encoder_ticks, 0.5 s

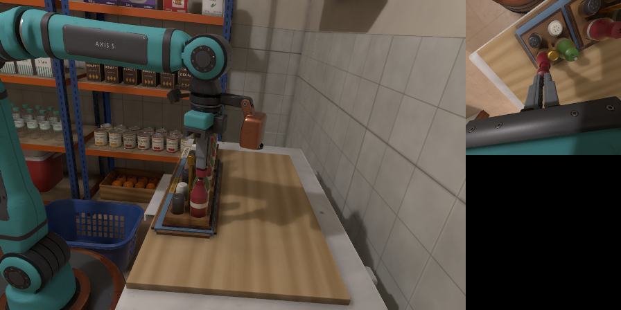R joints 7 -11 102 0 89 8, 539 -61 193, 0 0 -100, 26 97 0, 5. Camera 603 -657 472, 0 92 -39, 99 4 9
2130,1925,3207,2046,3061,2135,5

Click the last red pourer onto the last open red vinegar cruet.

2122,1919,3218,2046,3052,2144,0
